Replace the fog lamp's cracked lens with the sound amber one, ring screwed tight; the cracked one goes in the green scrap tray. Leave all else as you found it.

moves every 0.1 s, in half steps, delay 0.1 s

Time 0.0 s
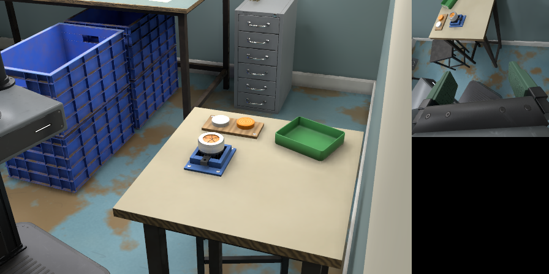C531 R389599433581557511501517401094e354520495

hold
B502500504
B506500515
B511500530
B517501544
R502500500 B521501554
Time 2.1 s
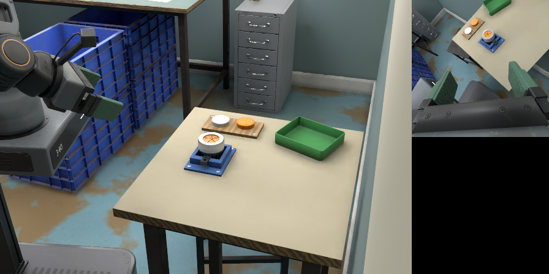C531 R454599456565557550550517415094e392520492

R555504508494506499500
R579508514492510499500
R592512521490514498500
R596520529488516500500
R597528538489518502500
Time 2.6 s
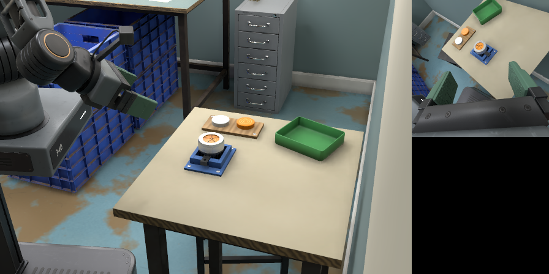C531 R478603462570561537540508409094e397520493

R589536546491520504500
R578544551491520506500
R567550557490520510500
R553554558490518512500
R535554555492516513500
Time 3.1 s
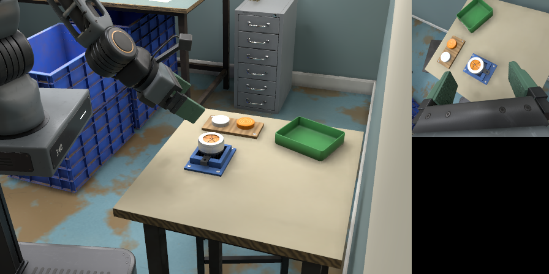C531 R496615476570569520525503403094e406522494

R522550549492512511500
R513542541494510509500
R508532532496508509500
R503518517497504506500
hold
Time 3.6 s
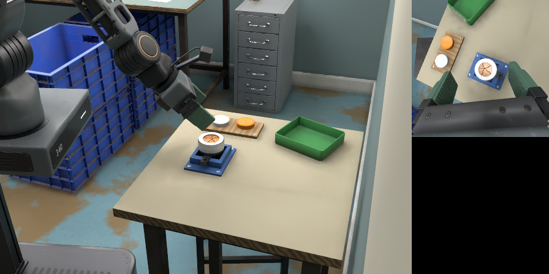C531 R500625486565575511516500401094e413524497

hold
hold
R502506500500500510486
R504514501498502522500
R504516499497502526500
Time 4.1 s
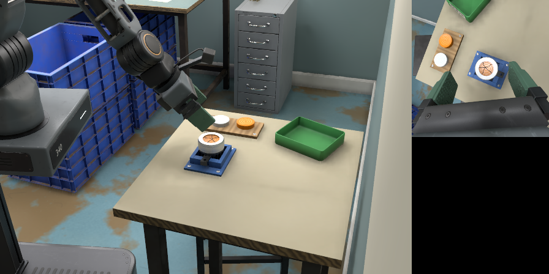C531 R500627486557582509516501401091e415524497

R505514497497502526500
R503514496497504526500
R503516496497504528500
R503516496497504530500
R505516495494504531500
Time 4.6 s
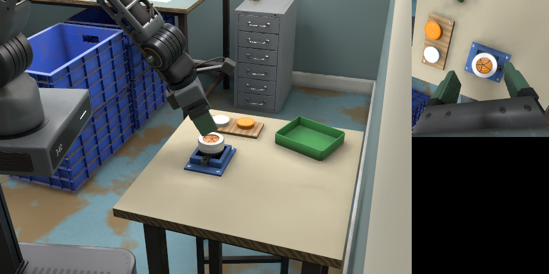C531 R501631485534594506512502401080e421527497

R505516495494504531500
R503516496496504532500
R503516496496504532500
R505514497495504530500
R505512497495504528500
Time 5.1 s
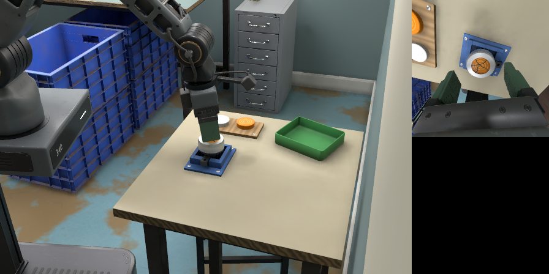C531 R502635484508600501509500400080e432534496

R502508498499502518500
hold
R498500500500500500500
hold
R502504502500500500492
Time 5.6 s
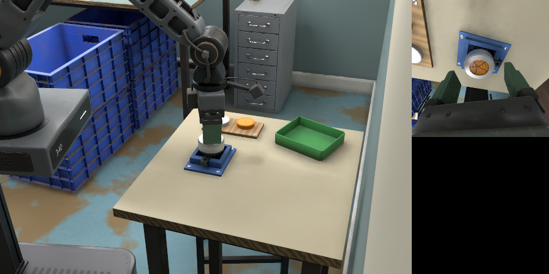C531 R503636484500600500508500400080e435536496

R502522502
R504538503500498498500
R502540502
R500528502
R500516500
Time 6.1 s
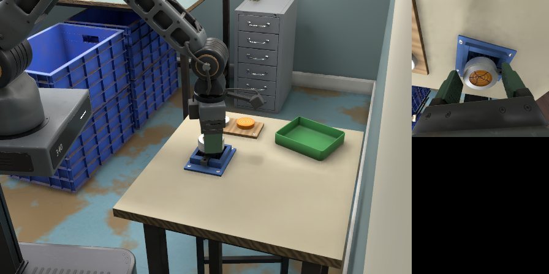C531 R503644485501600500509500400072e438540496

hold
hold
R500498500500500500460
R500500500500500500460
R500500500500500500460
hold
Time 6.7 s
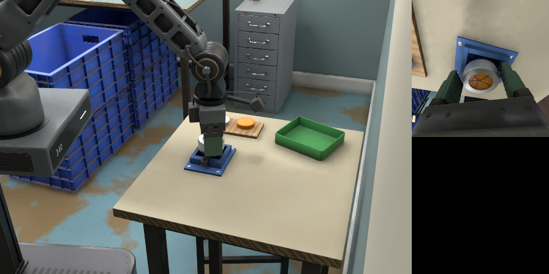C531 R503645485501600500509500400065e439540496

R500500500500500500460
R500500500500500500490
R500500500500500500490
R500500500500500500490
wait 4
R500500500500456500500
R500498500500410500500
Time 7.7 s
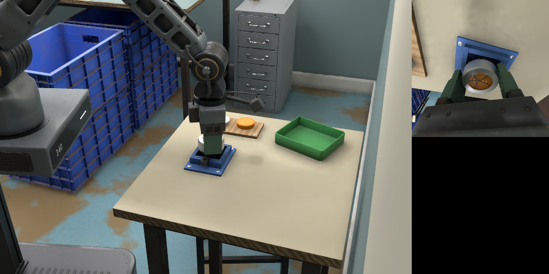C531 R503645485501600500522500402058e439540496

R500498500500394500500
R500498500500392500500
R500498500500392500500
R500498500502392500500
R500498500502394500500
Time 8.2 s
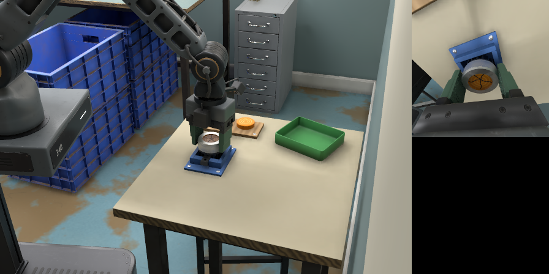C531 R503644485500600500598500478058e439540496

R500500500500396500500
R500500500500392500500
R500498500502392500500
R500498500502394500500
R500500500500394500500
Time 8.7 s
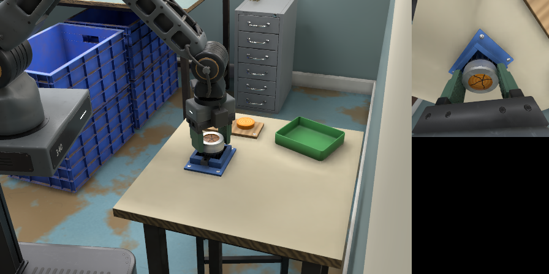C531 R503644485500600500576500565058e439540496

R500500500500394500500
R500500500500394500500
R500500500502394500500
R500500500502392500500
R500500500500394500500
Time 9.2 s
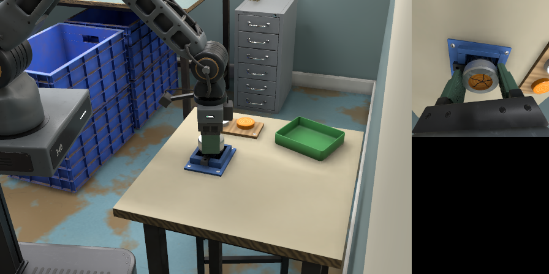C531 R503644485501600500484500599058e439540496

R500500500500394500500
R500500500500396500500
R500500500500394500500
R500500500500394500500
R500500500500394500500
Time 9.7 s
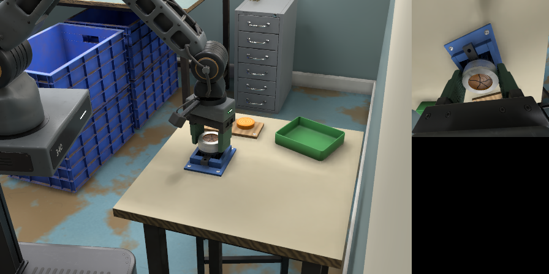C531 R503644485501600500407501536058e439540496

R500500500500394500500
R500500500500392500500
R500500500500394500500
R500500500500392500500
R500500500500394500500
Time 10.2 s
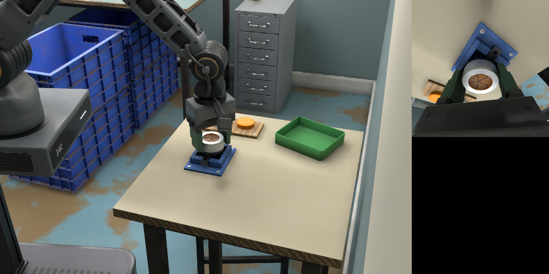C531 R503644485501600500421501439058e439540496

R500500500500402500512
R500500500500438500500
R500500500500480500500
hold
R500500500500500500500
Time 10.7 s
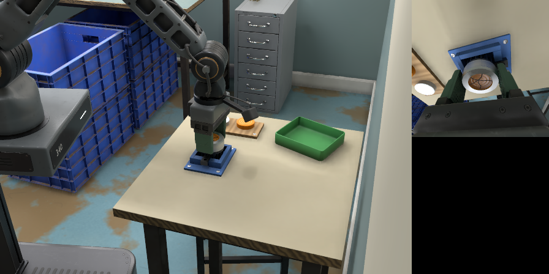C531 R503644485501600500457500410065e438540496

hold
R500500500500508500500
R500500500500546500500
R500500500500586500500
R500500500500604500500
